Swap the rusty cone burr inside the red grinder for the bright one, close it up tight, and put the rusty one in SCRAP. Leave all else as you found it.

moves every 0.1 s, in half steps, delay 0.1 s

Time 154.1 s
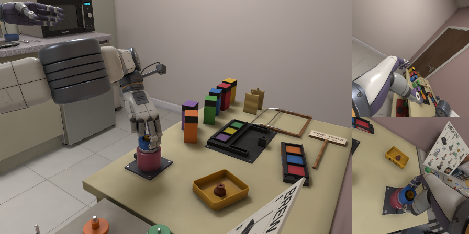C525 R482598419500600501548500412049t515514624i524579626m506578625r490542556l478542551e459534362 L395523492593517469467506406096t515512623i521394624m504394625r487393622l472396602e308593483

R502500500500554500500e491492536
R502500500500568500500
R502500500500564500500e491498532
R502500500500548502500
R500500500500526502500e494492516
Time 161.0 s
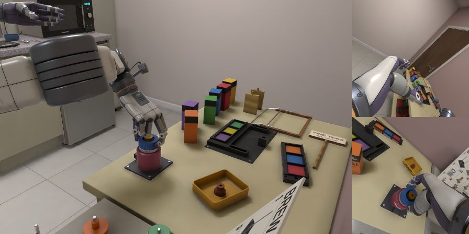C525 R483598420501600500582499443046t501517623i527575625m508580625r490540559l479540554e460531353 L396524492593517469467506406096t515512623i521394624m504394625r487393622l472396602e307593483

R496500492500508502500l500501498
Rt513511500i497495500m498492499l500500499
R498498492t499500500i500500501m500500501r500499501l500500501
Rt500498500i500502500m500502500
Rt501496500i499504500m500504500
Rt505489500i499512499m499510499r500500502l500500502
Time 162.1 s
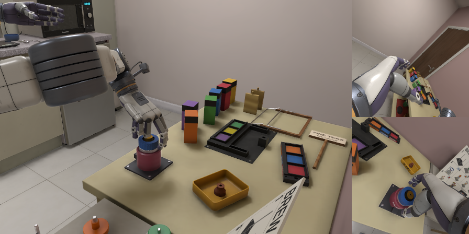C525 R482597419501600500581500441087t513496624i525597625m507598625r490540563l479538557e460531353 L396524492593517469467506406096t515512623i521394624m504394625r487393622l472396602e307593483

R498472498502478490500t502499500r500500502l500500501
R496466498502470486500r500500502l500500501
R496458498502466482500t501500500
R494448498502464480500l500501501
R488444494502462482500e495484450
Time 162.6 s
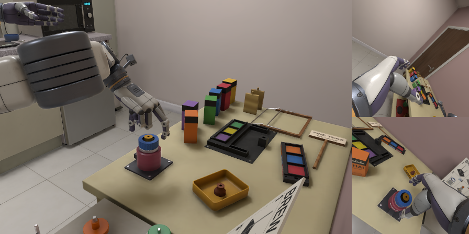C525 R482588419512599503591490461090t515494624i524599625m507599625r490540566l478539559e459529345 L396523492593517469467506406096t515512623i521394624m504394625r487393622l472396602e307593483

R482446488502464482500e495490444
R476452482502464482500e493494442
R472458479504464482500
R472464481504462482500
R474472482502464482500
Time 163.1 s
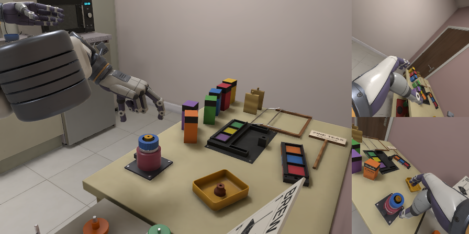C525 R477577415524596511597477489090t515494624i524599625m507599625r490540566l478539559e458529331 L395523492593517469467506406096t515512623i521394624m504394625r487393622l472396602e308593483

R476476482502464482500
R480482484502464482500
R482486488502466484500
R484490488502470486500
R488492492502476488500
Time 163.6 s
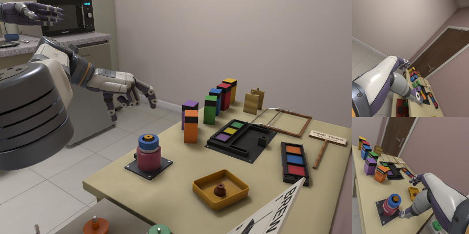C525 R473572412533592521592463515090t515494624i524599625m507599625r490540566l478539559e456536318 L395523492593517469467506406096t515512623i521394624m504394625r487393622l472396602e307593483

R494494494502484492500
hold
R498500498
R498500500
hold
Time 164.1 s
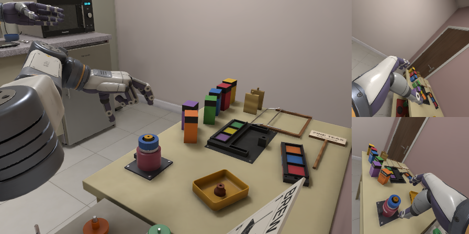C525 R472571411535591524589460522090t515494624i524599625m507599625r490540566l478539559e455540314 L396523492593517469467506406096t515512623i521394624m504394625r487393622l472396602e308593483

hold
hold
hold
hold
hold
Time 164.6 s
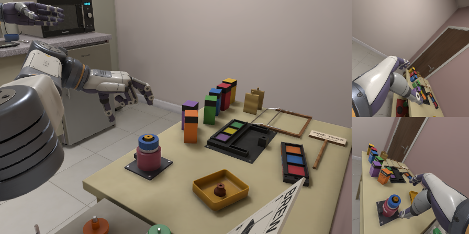C525 R472571411535591524589460521090t515494624i524599625m507599625r490540566l478539559e455539314 L395523492593517469467506406096t515512623i521394624m504394625r487393622l472396602e308593483

hold
hold
hold
hold
hold
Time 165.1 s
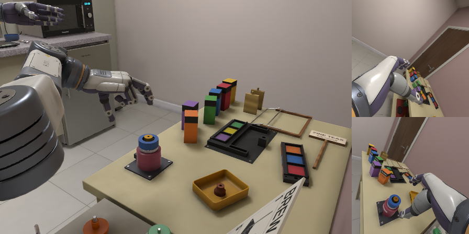C525 R472571411535591524589460521090t515494624i524599625m507599625r490540566l478539559e455539314 L395523492593517469467506406096t515512623i521394624m504394625r487393622l472396602e308593483

done
